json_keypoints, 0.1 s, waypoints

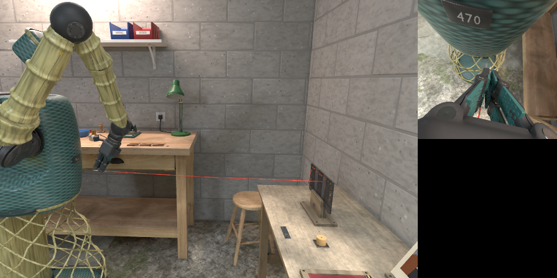R 286 41 927, -52 8 -85, 15 99 0, 3. Base. Camera 847 -1124 1326, -4 98 -22, 100 4 0
{"arm": {"points": [348.1, 32.1, 1029.5, 284.4, 30.1, 927.1, 287.8, 52.8, 927.2]}, "base": [0.0, 0.0, 0.000]}

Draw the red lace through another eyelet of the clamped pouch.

{"arm": {"points": [348.0, 31.8, 1029.3, 284.5, 31.3, 927.1, 287.4, 51.1, 927.1]}, "base": [15.8, 0.0, 0.000]}
